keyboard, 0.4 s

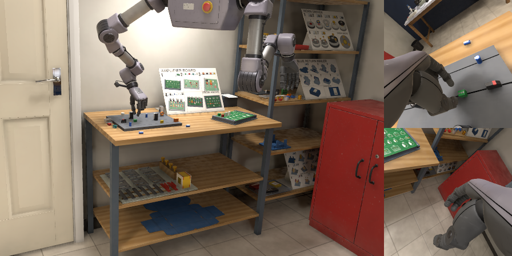R 463 281 1821, -6 98 -21, 49 21 85, 60, tips 15 9 125, 24 84 126, 5 84 125, -14 85 122, -36 84 110. L -272 501 2010, -1 100 1, -74 -1 67, 10, tips 15 -29 124, 22 -64 126, 5 -44 74, -11 -40 66, -27 -38 59. Base. Camera 564, 2 27 96, 100 -6 0

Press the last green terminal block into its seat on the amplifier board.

L> a3 f24 s5 x1
